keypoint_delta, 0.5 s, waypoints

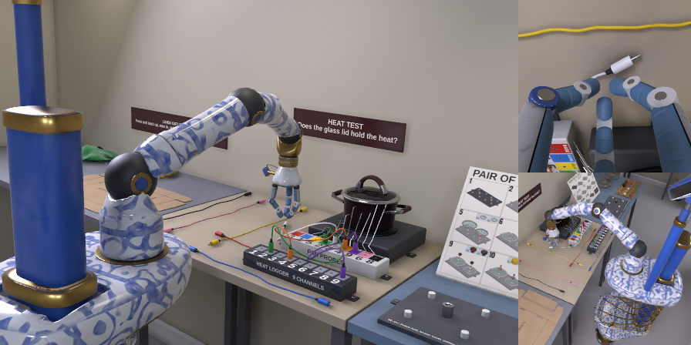R 102 537 1637, -1 100 -4, 97 2 26, 13, tips 0 -14 147, 12 7 147, -12 7 146. Base. Camera 590, 1 24 97, 100 -4 0

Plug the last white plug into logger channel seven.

R500502501493500498507500500t500495500i508505500m496503500 B500500500
